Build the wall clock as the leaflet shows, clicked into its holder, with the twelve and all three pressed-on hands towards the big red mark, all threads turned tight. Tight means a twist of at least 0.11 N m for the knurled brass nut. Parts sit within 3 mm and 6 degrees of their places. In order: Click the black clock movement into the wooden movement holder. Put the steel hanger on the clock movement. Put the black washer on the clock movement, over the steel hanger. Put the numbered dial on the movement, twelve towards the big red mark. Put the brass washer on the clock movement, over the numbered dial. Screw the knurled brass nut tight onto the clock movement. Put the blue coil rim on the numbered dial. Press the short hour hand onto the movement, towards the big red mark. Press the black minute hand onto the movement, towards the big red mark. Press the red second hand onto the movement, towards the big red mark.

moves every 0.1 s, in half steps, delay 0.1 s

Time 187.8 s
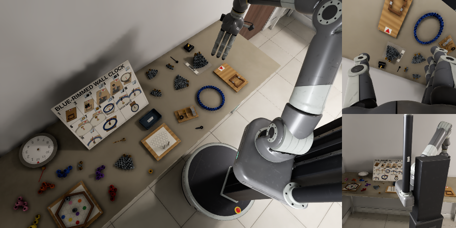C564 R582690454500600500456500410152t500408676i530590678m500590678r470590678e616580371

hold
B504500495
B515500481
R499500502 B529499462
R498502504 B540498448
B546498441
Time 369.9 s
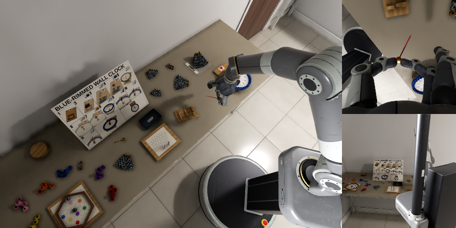C564 R588729392500600500489500599007t500483658i530597676m500513660r470599675e600587326

B478501480
B485501488
R497500498 B492501493
B500501494
B510501486
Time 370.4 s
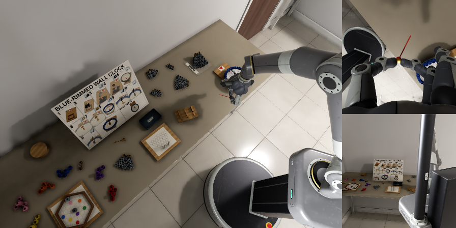C564 R596729392500600500492500600007t500483658i530597676m500513660r470599675e609587326

B520500469
R499502502 B529499451
R502502504 B536498439
B542498432
R502500501 B547497426
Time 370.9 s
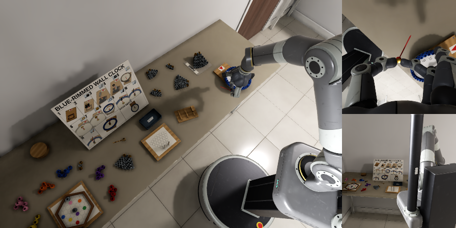C564 R601729409500600500508500600007t500483658i530597676m500513660r470599675e603587342

B550496422
B551496422
B549496426
B545496432
R500500500 B540497441
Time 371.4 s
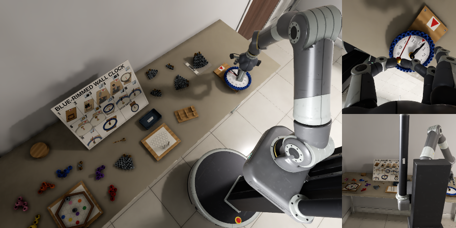C564 R617729434500600500535500594007t500483658i530597676m500513660r470599675e600587369

B532498453
B523498466
R500498498 B514498480
R500498498
R496498498
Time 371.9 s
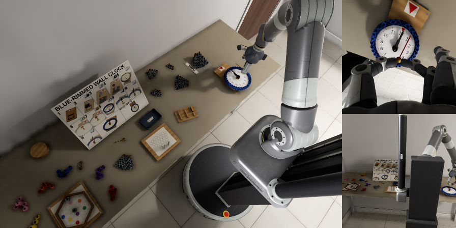C564 R625729443500600500546500589007t500483658i530597676m500513660r470599675e601587380

hold
hold
hold
hold
hold
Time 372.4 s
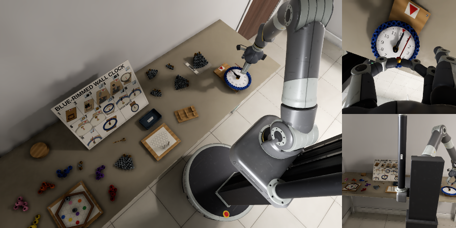C564 R625729443500600500545500589007t500483658i530597676m500513660r470599675e601587380

R496516496500502500500 B500500500
R490530492
R490534490500502500500
R492528490
R494516494
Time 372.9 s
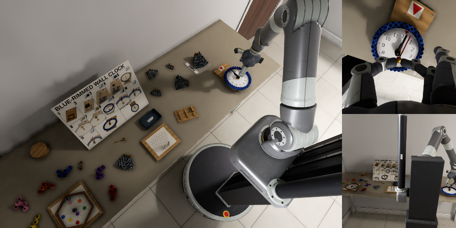C564 R623736441500600500546500589007t500483658i530597676m500513660r470599675e600589382

R496508498500502500500
hold
hold
hold
R502510500502498502500
R502520502
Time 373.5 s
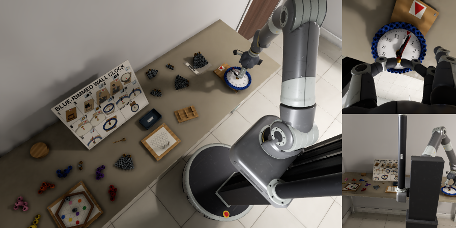C564 R622737440500600500547500588007t500483658i530597676m500513660r470599675e601590383

R502522500
R500516500
hold
hold
hold
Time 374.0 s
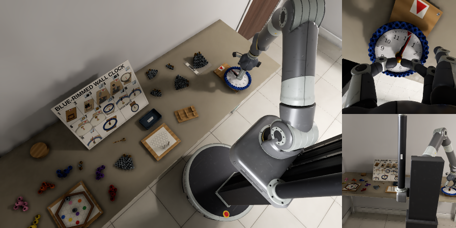C564 R622741441499600501546500589007t500483658i530597676m500513660r470599675e601592385

R500506500t500506497i500502499m500490495r500502498
R500512500t500510494m500484491r500503498
R500514500t500512493i500501499m500482489r500501499
R500518500r500497501
R500518500i500498500
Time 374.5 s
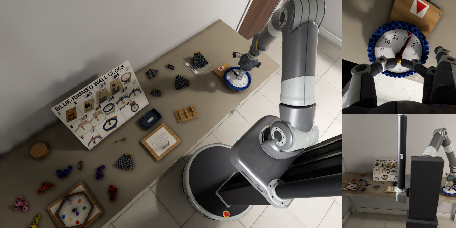C564 R622742441499600501547500589007t500483657i530598675m500514659r470600674e602593386

R500514500i500497501m500481490r500496502
R500502500r500497501
R500492500
R500492500
hold
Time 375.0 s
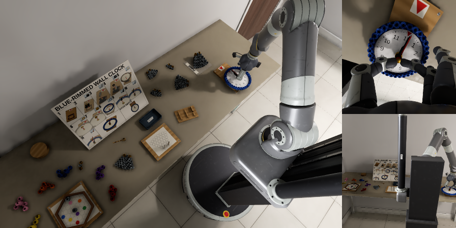C564 R623742441499600500546500589006t500484658i530596676m500513660r470595676e601593385

hold
R500496500t500506496m500490494
Rt500500499m500499500
R500494500t500498500m500502500
R500486500t500497500m500503500
R500470500t500495500m500505500
R500458498t500492500i500510495m500509500r500510495
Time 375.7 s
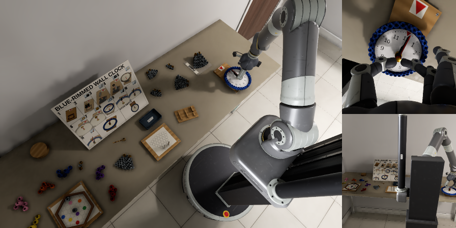C564 R623738441499600501546500589011t500481659i530595676m500515661r470595676e601591384

R500448498t500485501i500519489m500516500r500517491
R500440500t500484500i500520488m500517499r500517491
R498446500i500518488m500512499r500516490
R500460498i500512491r500514490
R500480500i500507494r500510492
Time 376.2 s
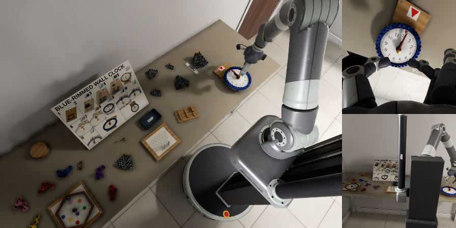C564 R622724441499600501546499589046t500465658i530621660m500534660r470618663e601583376

R500494500t500499500i500503497r500506494
Ri500504496r500503497
hold
hold
hold
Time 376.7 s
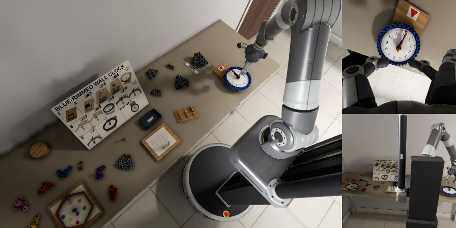C564 R622723441499600501546500589047t500463658i530621660m500534660r470624657e600583375

hold
hold
hold
hold
hold
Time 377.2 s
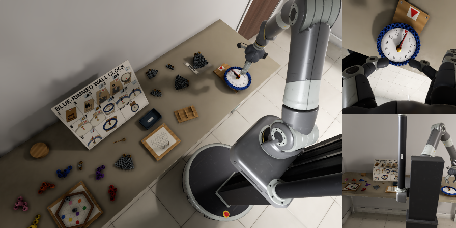C564 R622723441499600501546500589047t500463658i530621660m500534660r470624657e600583375

done
